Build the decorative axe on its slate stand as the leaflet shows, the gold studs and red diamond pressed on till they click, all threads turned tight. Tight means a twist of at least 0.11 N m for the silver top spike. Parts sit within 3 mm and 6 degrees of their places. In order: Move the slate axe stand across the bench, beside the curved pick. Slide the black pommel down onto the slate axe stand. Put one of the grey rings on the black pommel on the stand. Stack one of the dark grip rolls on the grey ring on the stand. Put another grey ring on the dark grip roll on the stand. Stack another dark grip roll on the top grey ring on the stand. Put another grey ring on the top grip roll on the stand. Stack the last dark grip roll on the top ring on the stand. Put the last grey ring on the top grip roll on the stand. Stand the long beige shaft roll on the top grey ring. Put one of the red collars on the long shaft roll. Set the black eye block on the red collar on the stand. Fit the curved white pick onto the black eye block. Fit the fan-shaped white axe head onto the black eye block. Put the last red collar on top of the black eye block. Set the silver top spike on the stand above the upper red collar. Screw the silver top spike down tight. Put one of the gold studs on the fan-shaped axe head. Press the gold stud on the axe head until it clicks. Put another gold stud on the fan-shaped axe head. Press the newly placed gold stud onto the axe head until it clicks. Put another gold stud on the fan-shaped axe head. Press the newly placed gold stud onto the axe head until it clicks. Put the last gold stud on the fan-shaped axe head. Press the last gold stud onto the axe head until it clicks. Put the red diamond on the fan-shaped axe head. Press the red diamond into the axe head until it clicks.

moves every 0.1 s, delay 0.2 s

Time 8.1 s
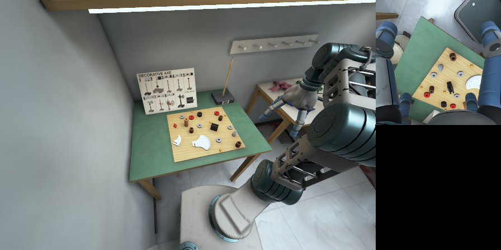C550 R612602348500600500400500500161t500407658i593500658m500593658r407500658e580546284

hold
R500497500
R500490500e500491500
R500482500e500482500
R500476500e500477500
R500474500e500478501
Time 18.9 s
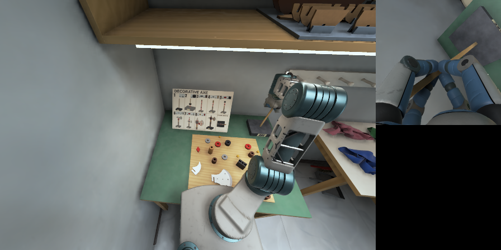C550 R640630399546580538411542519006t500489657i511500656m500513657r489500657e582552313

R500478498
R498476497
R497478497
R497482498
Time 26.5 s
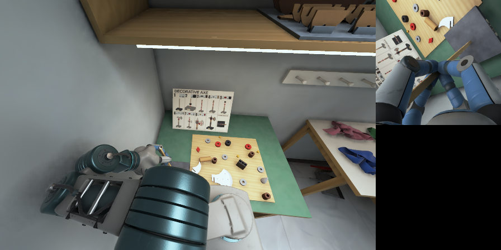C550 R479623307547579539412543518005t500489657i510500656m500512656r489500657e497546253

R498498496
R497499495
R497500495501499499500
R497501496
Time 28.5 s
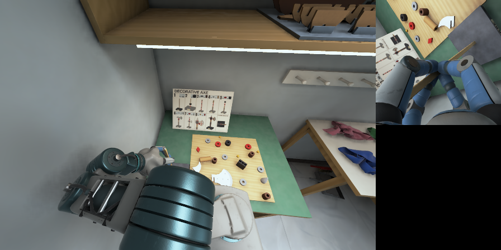C550 R481628309546579540412543517005t500489657i510500656m500512656r488500657e499546254

Rt500499500i501500500m500501500r499500500
Rt500497499i503500500m500503500r497500499
Rt500496499i505500500m500505500r496500499
Rt500484498i519500500m500518500r484500498
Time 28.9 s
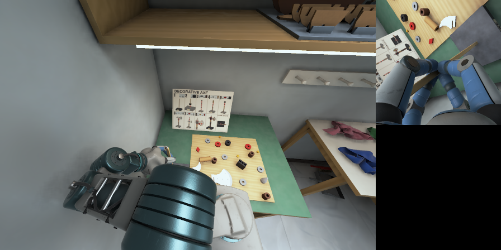C550 R482629310547578541412543518009t500486659i511500656m500513657r486500659e498546254

R499500498t500480498i522500501m500520501r477500498
Rt500481499m500516501r481500499
Rt500492500i509500501r491500500
Rt500500501r499500501
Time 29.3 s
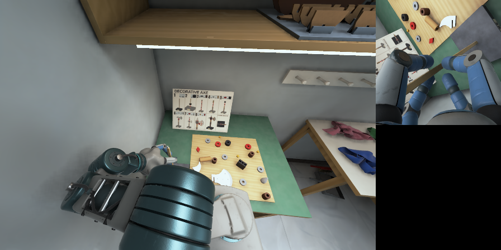C550 R482629309547578541412543518042t500468657i528500657m500529657r469500657e498546254

Rr502500501
hold
Ri501500500
hold
hold
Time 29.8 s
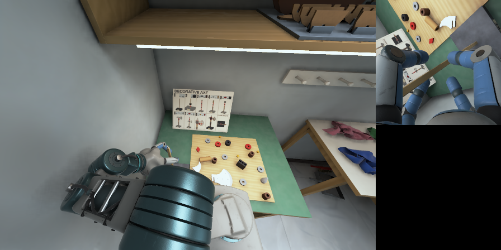C550 R482629309547578541412544518050t500466657i535500657m500534658r465500658e498546254

hold
hold
R501501501
hold
R501500501
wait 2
R495501496496500504500
R489502490493500508500
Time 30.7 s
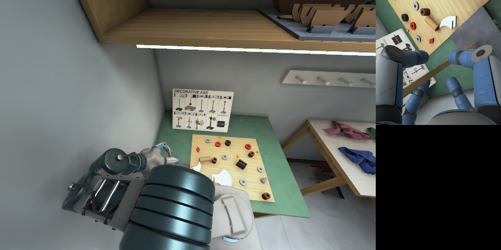C550 R482629309547578541412544518050t500466657i535500657m500534658r465500658e498546254

R484503485490500512500
R480505484488501514500t500498500i502500500m500502500r498500500
R479508489488504515500
R479513497489509515500
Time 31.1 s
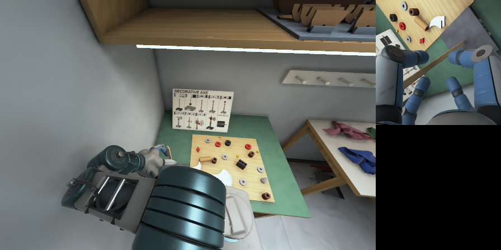C550 R477631305537587532407534514050t500466657i535500657m500534658r466500658e505546253

R480519507491515514500
R481524516493520512500
R483527523493522510500
R485528526493523509500
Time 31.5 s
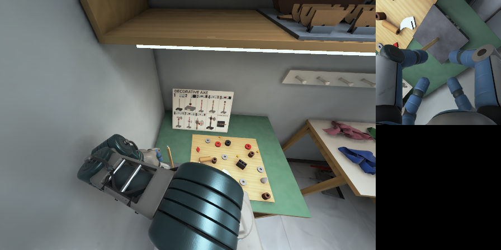C550 R468637304522596516405518526054t500464657i537500657m500536658r464500658e503546257

R489528528493524508500
R492528530492523507500
R496527532492522505500
R500525533492521504500
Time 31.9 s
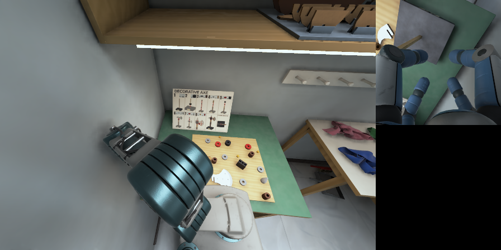C550 R462649314515599500417512554054t500464657i537500657m500536658r464500658e493547273

R505523534492519503500
R511521535492516502500
R517519535492513502500
R522515534493509501500e504513540
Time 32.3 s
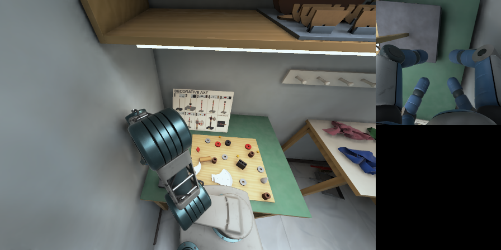C550 R462659328509598485435517574054t500464657i537500657m500536658r464500658e489552293

R529509534494504499500
R535504534495500496500
R543499535496495491500
R550494535495490488500
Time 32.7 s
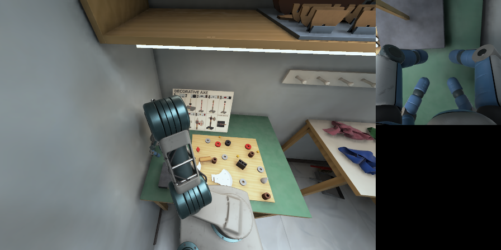C550 R472664342507596474443525578054t500464657i537500657m500536658r464500658e491557309

R554490531494486487500
R557489528493484488500
R560489523493483490500
R562491517493483493500
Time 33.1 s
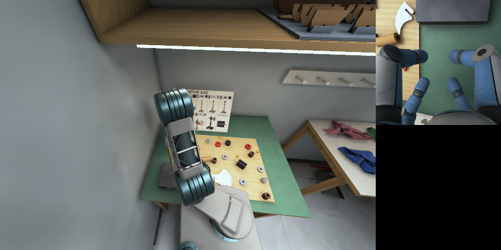C550 R494661355526591469437540566054t500464657i537500657m500536658r464500658e494560322

R563494511495484498500
R564498506498486502500
R562502502502488506500
R559506501505489509500e537485487
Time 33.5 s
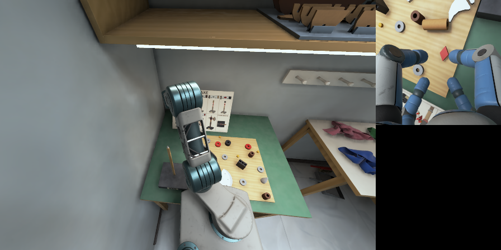C550 R520658362538587469426549547054t500464657i537500657m500536658r464500658e505558328

R556510500507491511500e537487485
R553513500509494513500e540489488
R551515501509496514500
R549517503510496514500
